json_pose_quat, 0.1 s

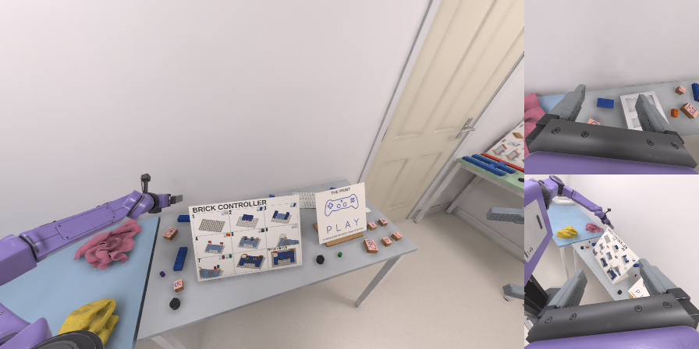R 373 -254 529, 21 90 -39, 91 -4 41, 94. L 552 588 209, 75 22 -62, 29 -96 0, 90. Base. Head 18 37. Camera 133 27 764, 76 25 -60, 31 -95 0
{"right": {"position": [0.373, -0.254, 0.529], "rotation": [0.235, -0.518, -0.653, -0.500], "gripper": 0.094}, "left": {"position": [0.552, 0.588, 0.209], "rotation": [0.062, -0.890, -0.132, -0.433], "gripper": 0.090}, "base": [0.000, 0.000, 0.000], "head": [0.317, 0.642]}

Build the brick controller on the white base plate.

{"left": {"position": [0.567, 0.592, 0.153]}}
